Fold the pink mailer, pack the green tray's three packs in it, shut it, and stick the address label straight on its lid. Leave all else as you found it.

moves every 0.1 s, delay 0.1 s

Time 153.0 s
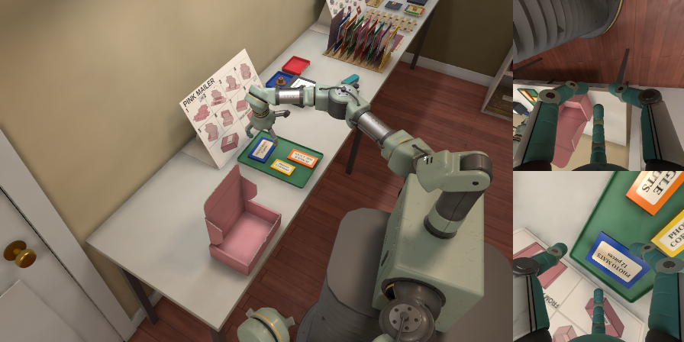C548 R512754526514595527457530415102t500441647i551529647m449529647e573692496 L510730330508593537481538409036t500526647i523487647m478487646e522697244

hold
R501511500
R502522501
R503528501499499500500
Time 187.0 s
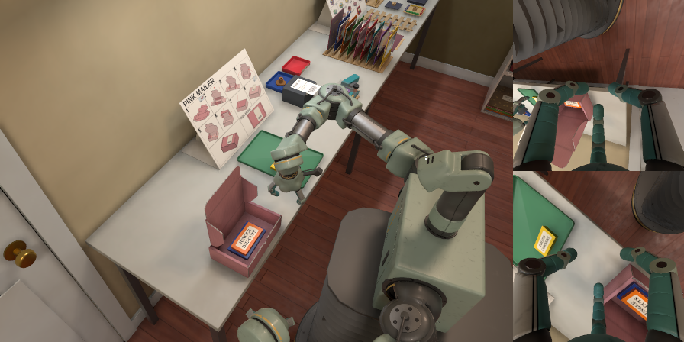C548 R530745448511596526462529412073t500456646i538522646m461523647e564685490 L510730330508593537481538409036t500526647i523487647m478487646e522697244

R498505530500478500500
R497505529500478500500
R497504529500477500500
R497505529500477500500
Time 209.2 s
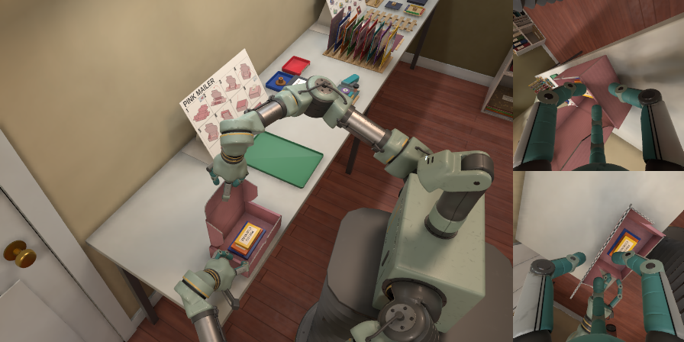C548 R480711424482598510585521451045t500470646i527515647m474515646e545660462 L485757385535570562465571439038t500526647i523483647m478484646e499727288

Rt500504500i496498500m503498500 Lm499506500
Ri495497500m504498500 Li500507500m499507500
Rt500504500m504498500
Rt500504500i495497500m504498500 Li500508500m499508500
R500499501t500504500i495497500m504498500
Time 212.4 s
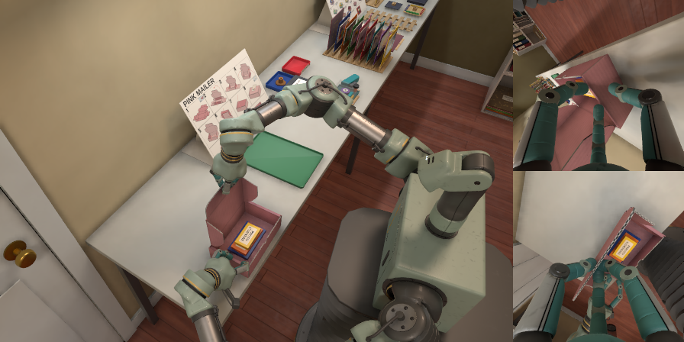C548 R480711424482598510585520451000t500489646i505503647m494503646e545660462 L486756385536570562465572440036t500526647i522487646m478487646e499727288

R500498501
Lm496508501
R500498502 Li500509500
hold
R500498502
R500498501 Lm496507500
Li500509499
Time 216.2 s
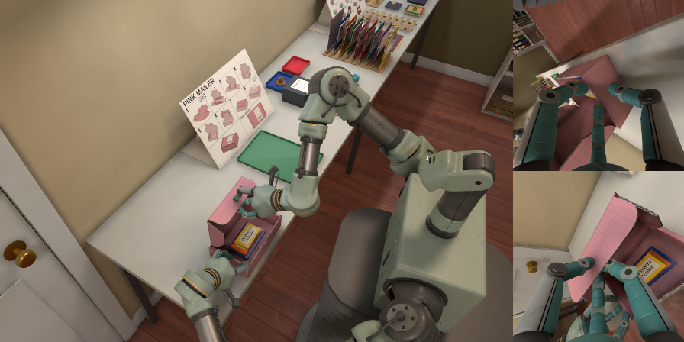C548 R490723418431561539553579469003t500485647i505503647m493503646e548638442 L486756385536570562465572440036t500526647i522487647m477487647e499727288

R499499502499500497500t500507497i495497496m504498497
R499498502498500496500t500498498i505503499m495504499
R499497502498501496500t500488499i517510500m484510500
R500496501498501496500t500485500i521511500m481511501
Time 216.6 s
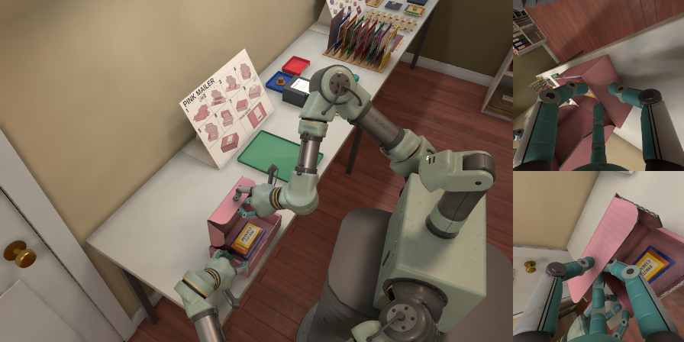C548 R490723418432563538555578468007t500484646i507504646m491505645e549638443 L486756385536570562465572440036t500526647i522487647m478487647e499727288

R500496501498500496500t500485500
R500495501498500496500t500490500 Li503510499
R500495502498500496500t500497500
R500494501498500496500t500502500
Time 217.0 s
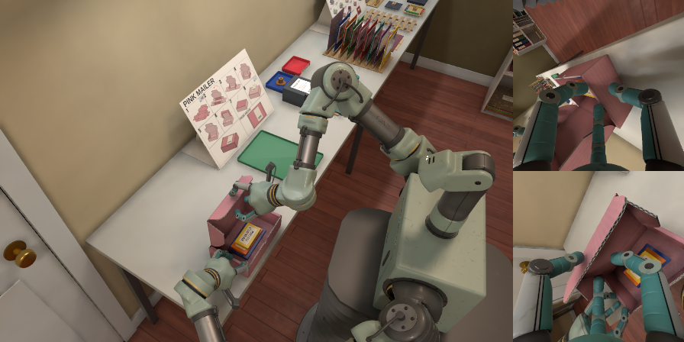C548 R490722418436567537558574466046t500467646i526514646m474515647e550637445 L486756385536570562465572440036t500526647i522487647m478487647e499727288

R500495501497500496500
R500495501497500496500
R500495501497500496500
R500493501497500495500
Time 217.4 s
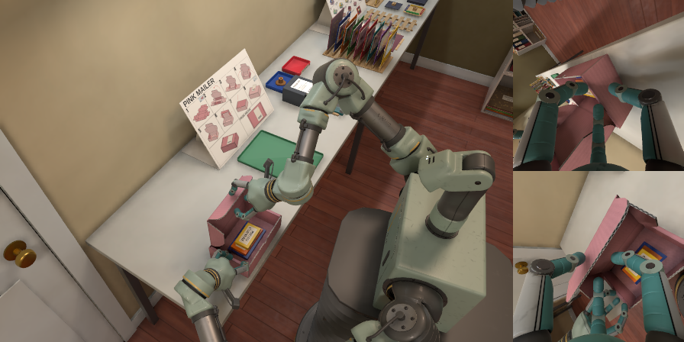C548 R490720418440572535562570464045t500469646i526515646m473515647e552637448 L486756385535570562465572440036t500526647i523487646m478487647e499727288

R500488501496500492500e508495507 Li502510499
R500481502494500489500
R501474501492500486500
R501471501490500483500 Li502511499
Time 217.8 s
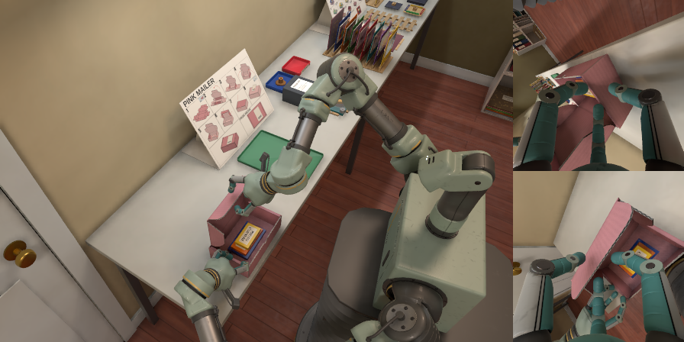C548 R490716418448580530569560460045t500469646i526515646m473515647e555635451 L486756385535570563465572440036t500526647i523487646m478487647e499727288

R498473502489500482500
R494479504489500481500
R488489508489500481500
R483497510489500481500 Lm494507501
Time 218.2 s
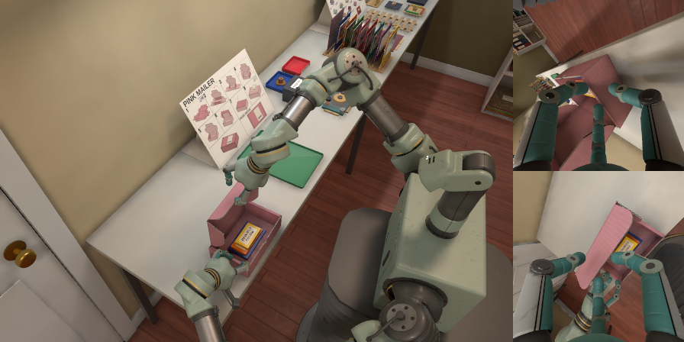C548 R489707419468593519580538453045t500469646i526515646m473515647e558634455 L486756385535570562465572440036t500526647i523487646m478487647e499727288

R479501512489500481500
R480503512490499483500
R486501509493499489500
hold
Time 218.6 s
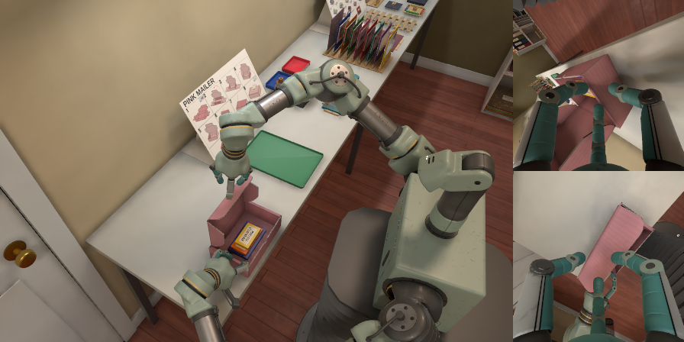C548 R483708422490599506586512450045t500469646i526515646m473515647e551641453 L486756385535570562465572440036t500526647i523487647m478487647e499727288

hold
hold
Lm493506501
hold
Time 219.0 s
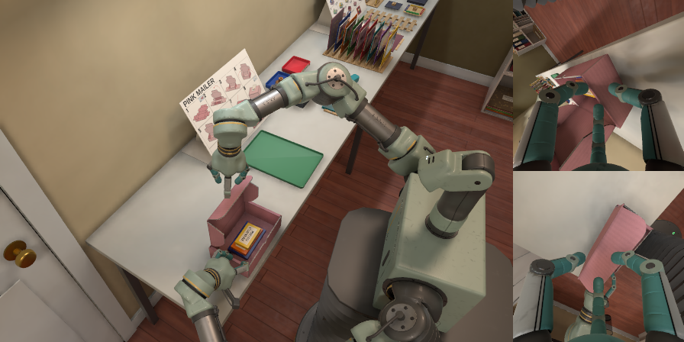C548 R482708423492600504586509450045t500469646i526515646m473515647e549643453 L486756385535570562465572440036t500526647i523487647m478487647e499727288

hold
hold
hold
R500501501
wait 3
R502507500499500498500
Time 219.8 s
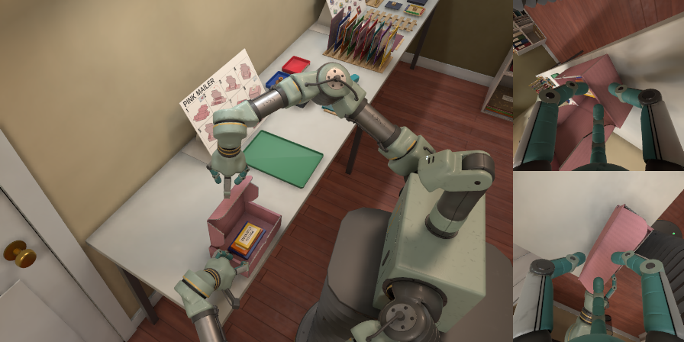C548 R482708423492600504586509450045t500469646i526515646m473515647e549643453 L486756385535570562465572440036t500526647i523487647m478487647e499727288

R502515499499500497500
R503522499498500497500 Li502510500
R502523499498500497500
R503523500498500497500 Lm492506501
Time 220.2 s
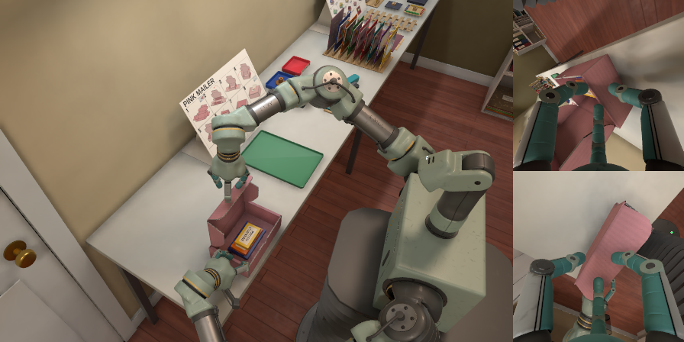C548 R482714423495600503587506450045t500469646i526515646m473515647e548646453 L486756385535570562465572440036t500526647i522487647m478487647e499727288

R503522500498500497500 Lm493506500
R504523499
R506524498i500501500 Lm493506500
R511525495502500502500
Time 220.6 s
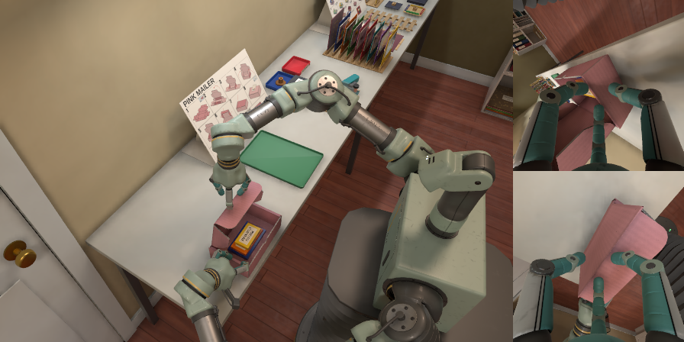C548 R483721422498600501587502450044t500469646i526515646m475515646e546650455 L486756385536570562465572440036t500526647i522487647m476487647e499727288

R516527493504501506500i500501502 Lm495506500
R520529491507500511500 Li505510499m496505500
R522528490509500515500i500499503m498498502 Lm498505501
R522528490511500517500m499496502
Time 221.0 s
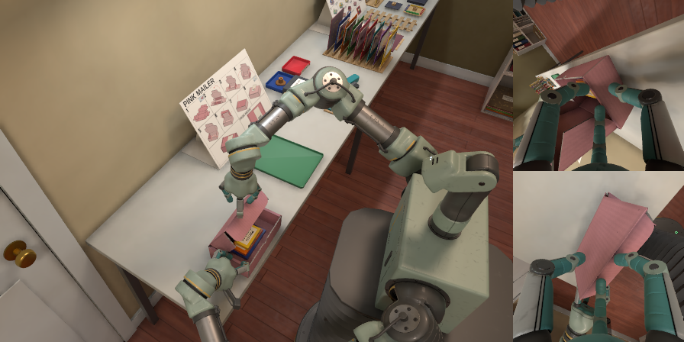C548 R490725418490599506586512450048t500469646i527520646m475520645e548650457 L486756385535570562465572440037t500526647i521488646m474488647e499727288

R523524488510500518500i500496501 Li503504500m501506500
R525520486509500517500i499498499m496496502e499488484 Li498493501m503511499
R525520486508500515500i499499499m494496503 Li497491501m504513498
R522522488508500513500m493496502 Lm505514498
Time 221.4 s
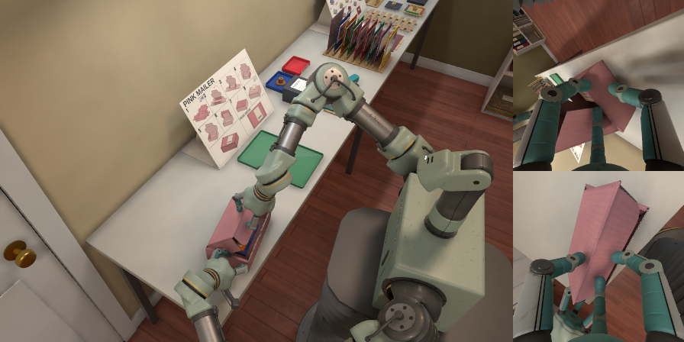C548 R498734414470594517581535453043t500469646i526515647m477516646e549646456 L485757385534570563465571440041t500526647i524492646m471481648e499727288

R518524490507500511500m493497502 Lm507515497
R514522491505500510500 Lm509515496
R512520493504500508500t500502500m494499501 L503505500498501499500i500499500m510516496
R510518494503500507500t500503500 Lm511517495
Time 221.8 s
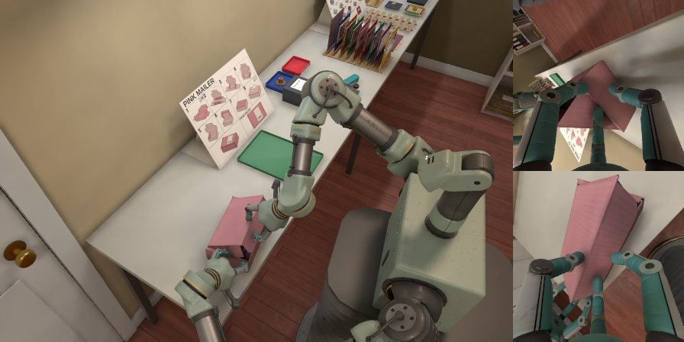C548 R504742410457587525575550456045t500468647i526515647m474514647e545646448 L485757385534570563464571440041t500526647i522488647m471482648e499727288

R508517496503500505500 Lm512517495
R507515496 Lm513518494
R507513497t500503499m497499500 Lm514518493
R505508498498500496500m498499500 Lm515519493
